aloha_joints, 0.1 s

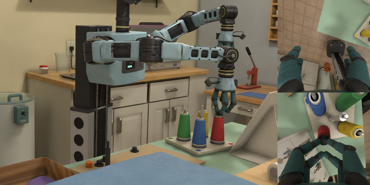R joints 96 12 -98 60 98 -87 -95, 574 -62 151, 0 0 -100, -79 62 0, 12, tips 18 -14 130, 19 15 131, -19 6 128, -19 -6 128. L joints 141 57 -122 99 117 -99 126, 449 300 315, 0 0 -100, 0 -100 0, 112, tips 19 66 131, 19 -66 131, -19 -66 131, -19 66 131. Torso joints 710. Base. Camera 1075 -1655 524, -48 86 -19, 87 49 3
[2.461, 0.998, -2.134, 1.723, 2.042, -1.720, 2.199, 1.00, 0.019, 0.066, 0.131, 0.019, -0.066, 0.131, -0.019, -0.066, 0.131, -0.019, 0.066, 0.131, 1.679, 0.214, -1.709, 1.048, 1.717, -1.521, -1.652, 0.11, 0.018, -0.014, 0.130, 0.019, 0.015, 0.131, -0.019, 0.006, 0.128, -0.019, -0.006, 0.128, 0.710, 0.000, 0.000, 0.000]

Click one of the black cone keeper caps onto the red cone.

[2.461, 0.998, -2.134, 1.723, 2.042, -1.720, 2.199, 1.00, 0.019, 0.066, 0.131, 0.019, -0.066, 0.131, -0.019, -0.066, 0.131, -0.019, 0.066, 0.131, 1.680, 0.215, -1.710, 1.050, 1.716, -1.523, -1.652, 0.15, 0.018, -0.017, 0.130, 0.019, 0.018, 0.131, -0.019, 0.010, 0.128, -0.019, -0.010, 0.128, 0.710, 0.000, 0.000, 0.000]
